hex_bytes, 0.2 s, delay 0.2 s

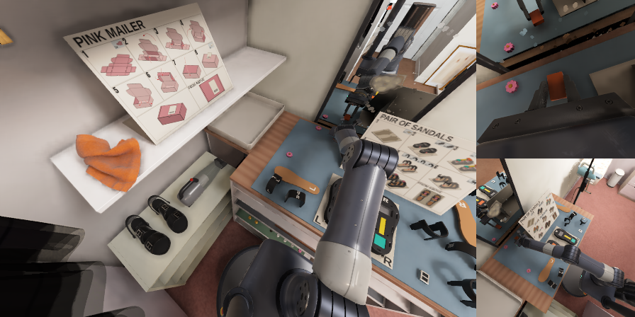R 576 658 640, 45 69 57, 77 2 -64, 33. Base. Camera 707, 0 81 59, 100 0 0

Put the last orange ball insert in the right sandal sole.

6638CF5CE6E173D951FF9800800800
